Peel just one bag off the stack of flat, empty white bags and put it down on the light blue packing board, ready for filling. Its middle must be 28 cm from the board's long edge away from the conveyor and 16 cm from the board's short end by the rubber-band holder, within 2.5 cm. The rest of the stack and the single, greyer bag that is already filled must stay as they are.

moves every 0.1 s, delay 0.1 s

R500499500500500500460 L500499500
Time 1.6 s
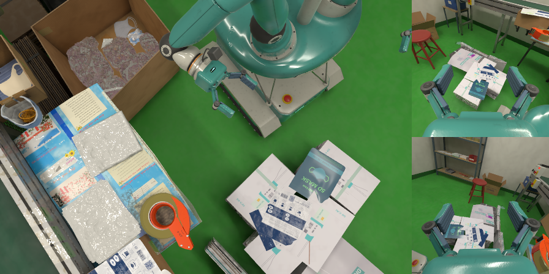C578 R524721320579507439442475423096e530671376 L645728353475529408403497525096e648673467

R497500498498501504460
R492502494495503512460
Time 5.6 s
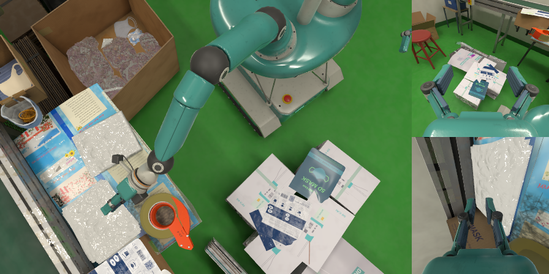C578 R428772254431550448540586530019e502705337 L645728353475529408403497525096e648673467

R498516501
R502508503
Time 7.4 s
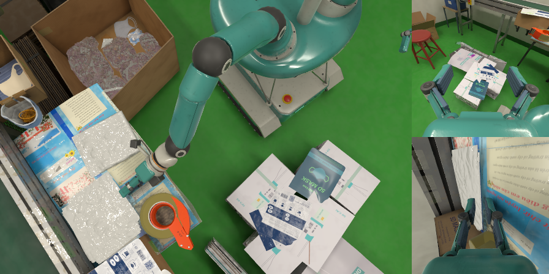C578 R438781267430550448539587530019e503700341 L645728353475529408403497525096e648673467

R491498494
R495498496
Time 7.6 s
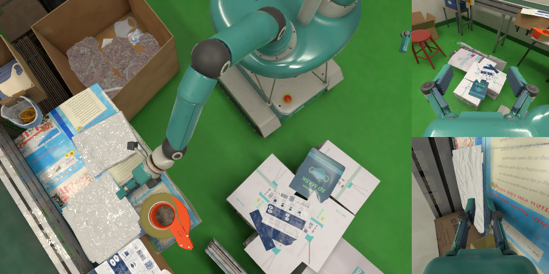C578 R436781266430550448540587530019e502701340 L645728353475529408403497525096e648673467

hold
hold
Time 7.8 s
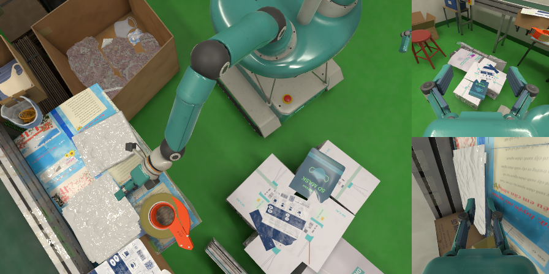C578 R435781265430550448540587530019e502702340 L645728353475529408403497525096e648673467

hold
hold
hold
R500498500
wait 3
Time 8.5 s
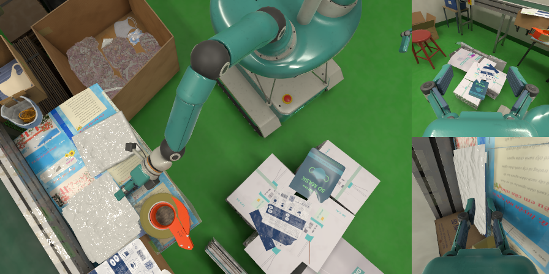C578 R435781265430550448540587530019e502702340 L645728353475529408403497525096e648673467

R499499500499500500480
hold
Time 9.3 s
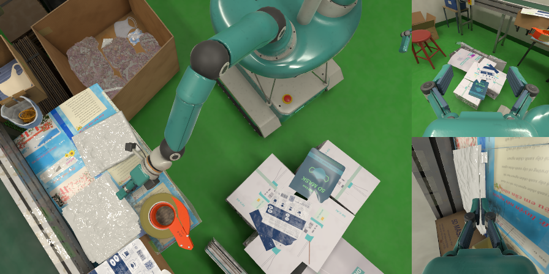C578 R435781265430549448540587529001e502702340 L645728353475529408403497525096e648673467

R493475507
R487470512
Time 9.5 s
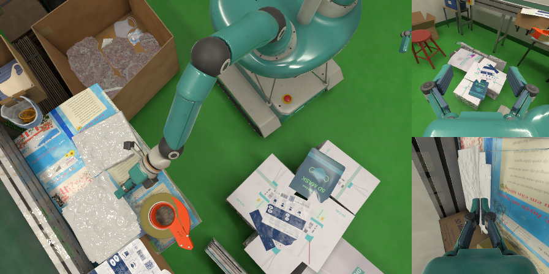C578 R434777266430549448540587529001e502700341 L645728353475529408403497525096e648673467

R478471520
R470478528
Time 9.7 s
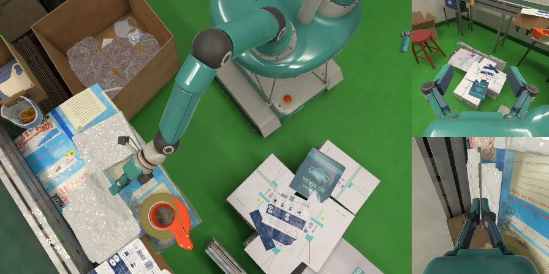C578 R431770269430549448540587529001e503697344 L645728353475529408403497525096e648673467

R465487533
R463495535
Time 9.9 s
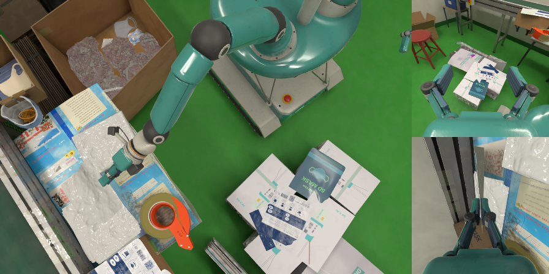C578 R423766276430549448540587529001e502694348 L645728353475529408403497525096e648673467

R462501535500501500500
R463504535
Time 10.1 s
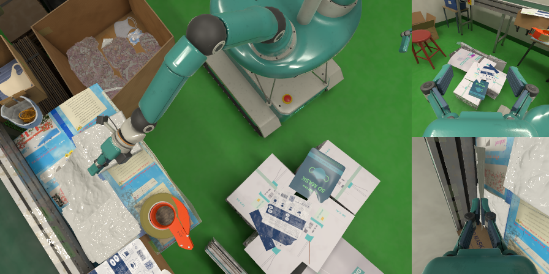C578 R415766284430549448540587529001e500694352 L645728353475529408403497525096e648673467

R465509534
R468517531
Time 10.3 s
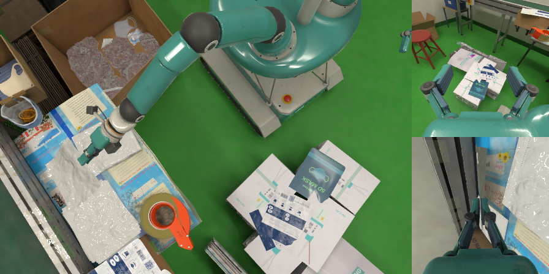C578 R407767292430550448540587529001e497695354 L645728353475529408403497525096e648673467

R473522524
R482524516500500499500
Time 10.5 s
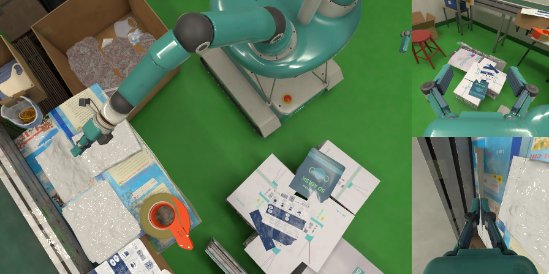C578 R400772298430550448540587529001e492698355 L645728353475529408403497525096e648673467

R489521509
R494516505
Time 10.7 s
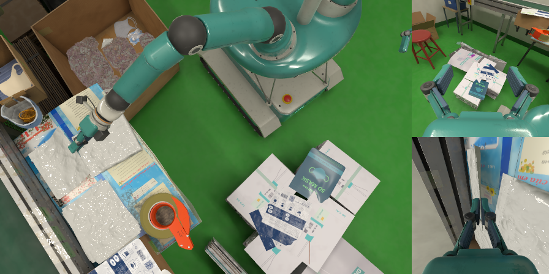C578 R397777301431550448541586529001e488702356 L645728353475529408403497525096e648673467

R498509502
hold
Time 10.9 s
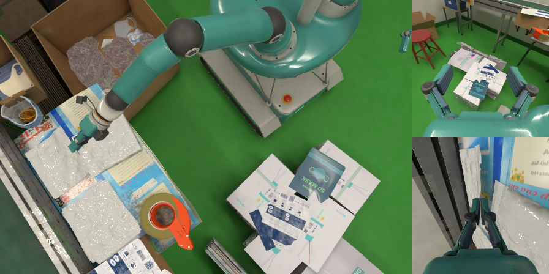C578 R396781302431550448541586529001e486705356 L645728353475529408403497525096e648673467

R500500500
hold
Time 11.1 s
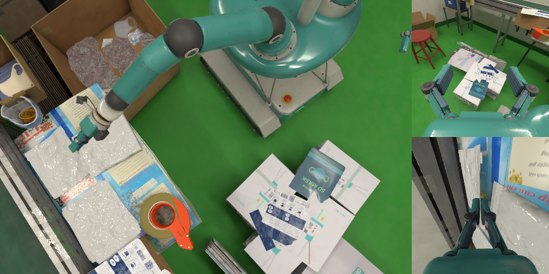C578 R396781302431550448541587529001e486705355 L645728353475529408403497525096e648673467

hold
R498498498
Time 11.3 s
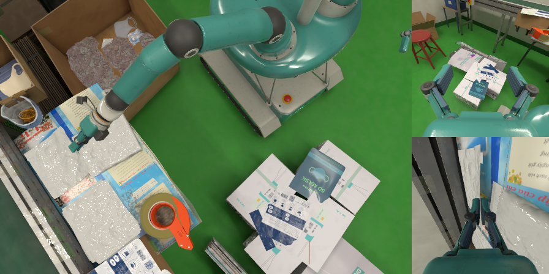C578 R396781302431550448541586529001e486705355 L645728353475529408403497525096e648673467

R496498497500500500512
R497499498
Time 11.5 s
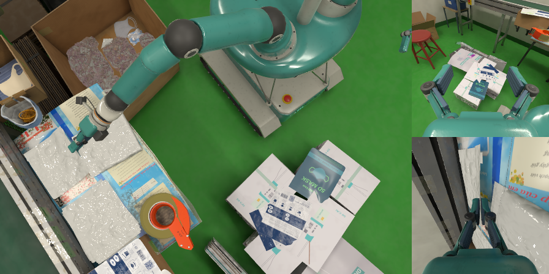C578 R395781302431550448541587529001e486705355 L645728353475529408403497525096e648673467

R499499499
hold
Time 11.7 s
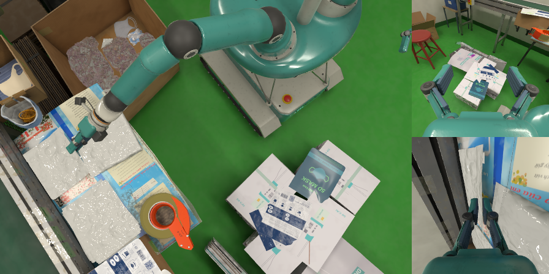C578 R395781301431550448541586529012e485706355 L645728353475529408403497525096e648673467

R501499500
R504496503
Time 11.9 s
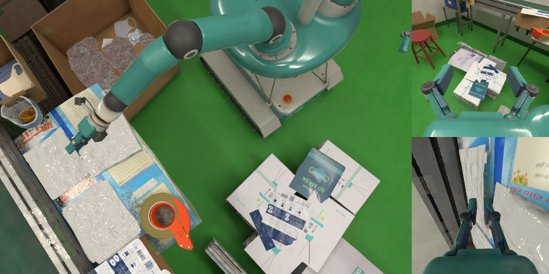C578 R395781301431550448541586529013e485706355 L645728353475529408403497525096e648673467

R508492506
R513487510
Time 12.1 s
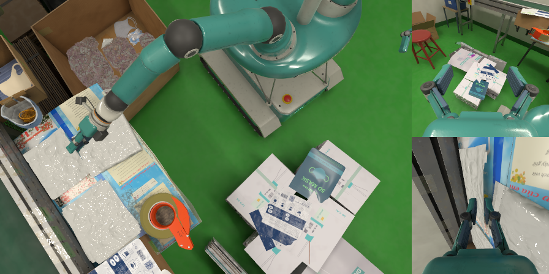C578 R396780302431550448541586529013e486705355 L645728353475529408403497525096e648673467

R518482513
R523473515
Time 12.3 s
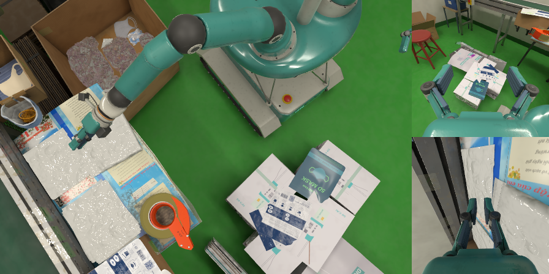C578 R399777304431550448541587529013e488702357 L645728353475529408403497525096e648673467

R525466516
R525464514
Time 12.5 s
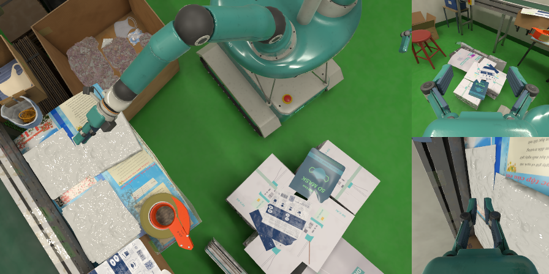C578 R405771308430550448541587529013e493695359 L645728353475529408403497525096e648673467

R523465512500500500500
R519469510
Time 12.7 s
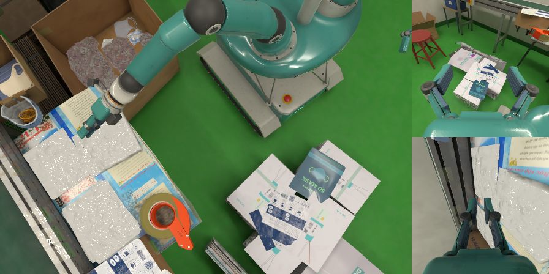C578 R410763311430550448540587529013e499688362 L645728353475529408403497525096e648673467

R514476508
R507487504
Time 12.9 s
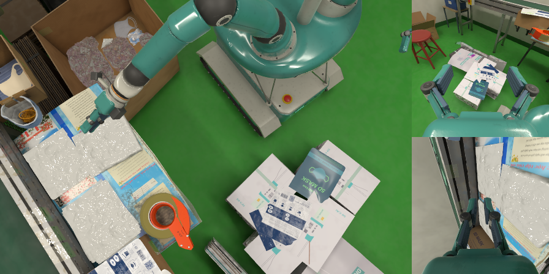C578 R414756313430550448540587529013e505683365 L645728353475529408403497525096e648673467

R502495501
hold
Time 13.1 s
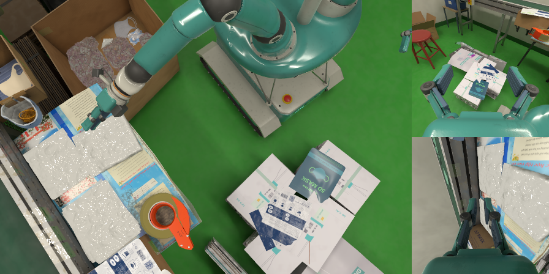C578 R415754314430550448540587529013e508681366 L645728353475529408403497525096e648673467

hold
hold
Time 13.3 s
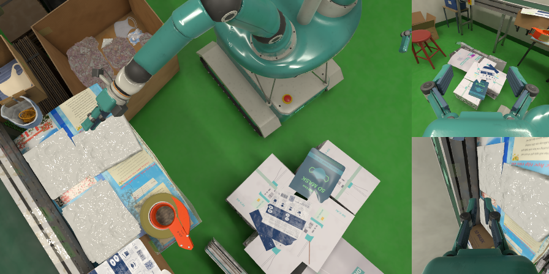C578 R415754314430550448540587529013e508681366 L645728353475529408403497525096e648673467

hold
hold
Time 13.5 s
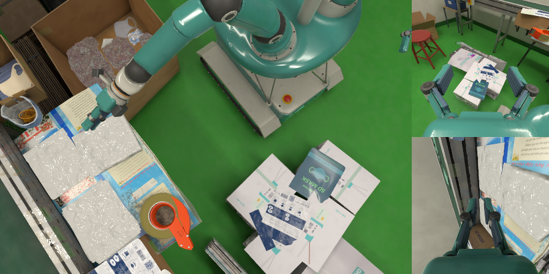C578 R415754314430550448541587529013e508681366 L645728353475529408403497525096e648673467

hold
hold
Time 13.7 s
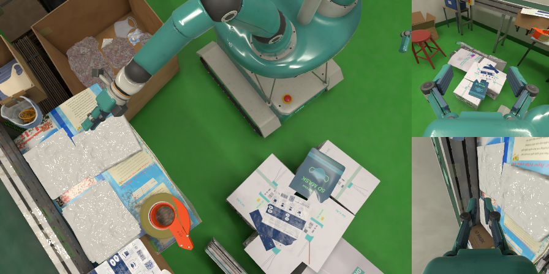C578 R415754314430550448540587529013e508681366 L645728353475529408403497525096e648673467

hold
hold
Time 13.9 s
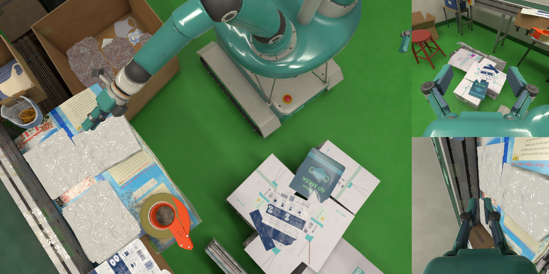C578 R415754314430550448540587529013e508681366 L645728353475529408403497525096e648673467

done
